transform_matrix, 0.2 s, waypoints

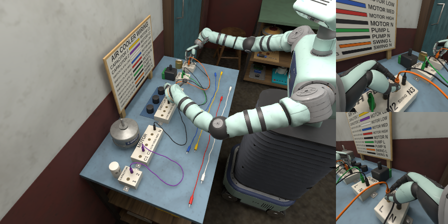R 649 -273 828, -20 69 -69, 96 27 -1, 0, tips 13 35 105, 13 53 106, 6 37 53. L 653 19 828, -20 -69 -70, -96 27 0, 1, tips 13 -29 105, 14 -48 106, 6 -38 53. Base. Camera 361 841 1581, 25 -63 -74, -93 -36 -2
right matrix: -0.182 0.964 -0.196 0.649 0.670 0.267 0.692 -0.273 0.720 -0.005 -0.694 0.828; gripper: 0.000; thumb: 0.013 0.035 0.105; index: 0.013 0.053 0.106; middle: 0.006 0.037 0.053
left matrix: -0.193 -0.962 -0.195 0.653 -0.668 0.274 -0.692 0.019 0.719 -0.003 -0.695 0.828; gripper: 0.001; thumb: 0.013 -0.029 0.105; index: 0.014 -0.048 0.106; middle: 0.006 -0.038 0.053
base: 0.000 0.000 0.000

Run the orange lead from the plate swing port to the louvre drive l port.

right matrix: -0.182 0.963 -0.198 0.649 0.669 0.269 0.693 -0.273 0.721 -0.006 -0.693 0.827; gripper: 0.001; thumb: 0.014 0.047 0.100; index: 0.015 0.038 0.101
left matrix: -0.193 -0.962 -0.195 0.653 -0.668 0.274 -0.691 0.018 0.719 -0.003 -0.695 0.837; gripper: 0.000; thumb: 0.014 -0.042 0.101; index: 0.016 -0.034 0.101
